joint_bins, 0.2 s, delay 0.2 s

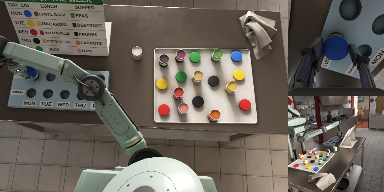R joints -33 107 -94 44 -75 100 -36, 611 552 84, 0 0 -100, -92 -39 0, 52. Torso joints 619. Base. Camera 236 6 1129, 27 2 -96, 6 -100 -1

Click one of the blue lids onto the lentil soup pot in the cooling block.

128 128 128 129 128 128 128 84 128 128 128 128
